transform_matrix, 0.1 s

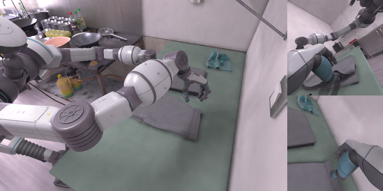R 999 3 125, 4 -17 -98, 97 22 0, 50, tips 21 23 153, 30 93 154, 6 93 154. L 715 216 47, -12 -68 -72, 13 71 -69, 36, tips 21 -30 153, 30 -86 154, 6 -86 155. Base. Camera 785 -590 697, -6 73 -68, 100 3 -5
right matrix: -0.222 0.974 0.036 0.999 0.959 0.225 -0.172 0.003 -0.176 -0.003 -0.984 0.125; gripper: 0.050; thumb: 0.021 0.023 0.153; index: 0.030 0.093 0.154; middle: 0.006 0.093 0.154
left matrix: -0.984 0.125 -0.124 0.715 0.176 0.710 -0.682 0.216 0.003 -0.693 -0.721 0.047; gripper: 0.036; thumb: 0.021 -0.030 0.153; index: 0.030 -0.086 0.154; middle: 0.006 -0.086 0.155
base: 0.000 0.000 0.000

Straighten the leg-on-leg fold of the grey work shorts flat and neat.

right matrix: -0.222 0.974 0.037 0.999 0.959 0.225 -0.172 0.003 -0.176 -0.003 -0.984 0.125; thumb: 0.021 0.022 0.153
left matrix: -0.984 0.125 -0.124 0.704 0.176 0.708 -0.684 0.216 0.002 -0.695 -0.719 0.054; middle: 0.006 -0.087 0.154
